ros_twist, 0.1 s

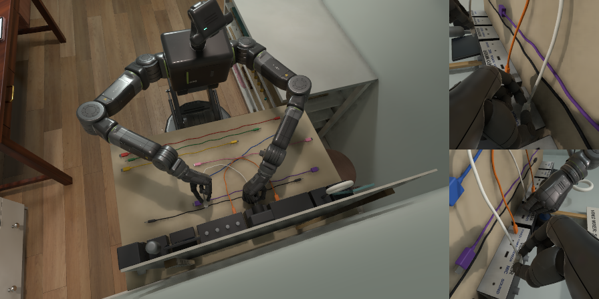R 680 -137 87, 78 -3 -63, 3 100 0, 4, tips 15 34 124, 16 59 126, 7 45 62, -10 43 56, -22 41 51. L 741 61 29, 71 5 -71, 2 99 10, 3, tips 18 -33 107, 19 -57 108, 7 -46 62, -10 -43 56, -22 -42 51. Base. Camera 897 -179 997, -39 18 -90, 30 95 6

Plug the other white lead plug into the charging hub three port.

right_twist: {linear: {x: 0.000, y: 0.000, z: 0.000}, angular: {x: 0.00, y: 0.00, z: 0.00}}
right_gripper: {position: 0.000}
right_thumb: {thumb_x: 0.000, thumb_y: 0.000, thumb_z: 0.000}
right_index: {index_x: 0.000, index_y: 0.000, index_z: 0.000}
right_middle: {middle_x: 0.000, middle_y: 0.000, middle_z: 0.000}
right_ring: {ring_x: 0.000, ring_y: 0.000, ring_z: 0.000}
right_little: {little_x: 0.000, little_y: 0.000, little_z: 0.000}
left_twist: {linear: {x: 0.009, y: 0.001, z: 0.000}, angular: {x: 0.00, y: 0.00, z: 0.00}}
left_gripper: {position: 0.000}
left_thumb: {thumb_x: 0.000, thumb_y: 0.000, thumb_z: 0.000}
left_index: {index_x: 0.000, index_y: 0.000, index_z: 0.000}
left_middle: {middle_x: 0.000, middle_y: 0.000, middle_z: 0.000}
left_ring: {ring_x: 0.000, ring_y: 0.000, ring_z: 0.000}
left_little: {little_x: 0.000, little_y: 0.000, little_z: 0.000}
cmd_vel: {linear: {x: 0.000, y: 0.000}, angular: {z: 0.00}}
